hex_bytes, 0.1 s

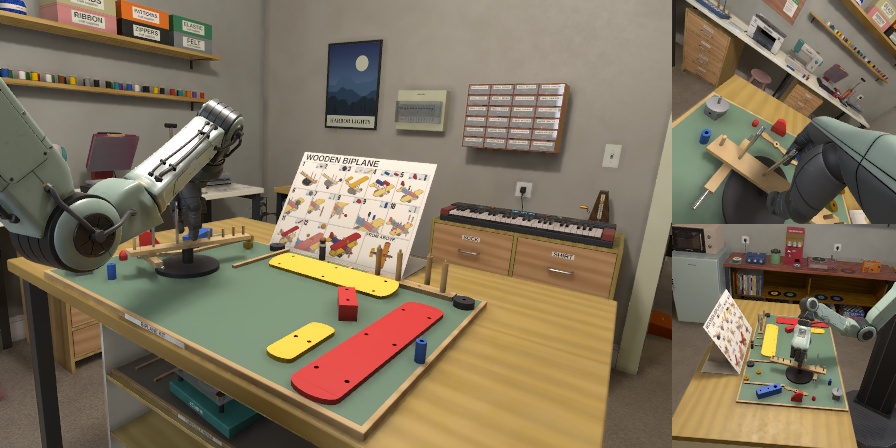R -315 230 902, 0 100 0, -66 0 75, 28, tips 19 24 148, 20 89 150, 8 52 90, -14 48 80. Base. Camera 332, 1 22 98, 100 -5 0

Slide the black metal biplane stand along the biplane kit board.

7FF80085D800800800C38800800800800800800800800800800800800800800800
